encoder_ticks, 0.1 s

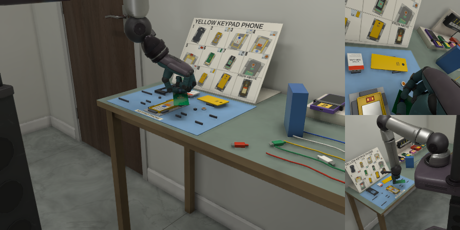R joints 12 77 -5 106 36 -38 16, 447 -184 48, 6 2 -100, 46 -89 1, 1, tips 18 34 106, 19 56 108, 7 45 64, -10 41 58, -22 41 52. Torso joints 822. Base. Camera -418 -607 366, 82 43 -37, 46 -89 -2
2188,2927,1994,3258,2461,1621,2228,1,18,34,106,19,56,108,7,45,64,-10,41,58,-22,41,52,822,0,0,2048

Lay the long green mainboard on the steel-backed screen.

2105,2927,1996,3180,2886,1675,2093,0,18,38,105,19,53,106,7,45,64,-10,41,58,-21,40,52,823,0,0,2048
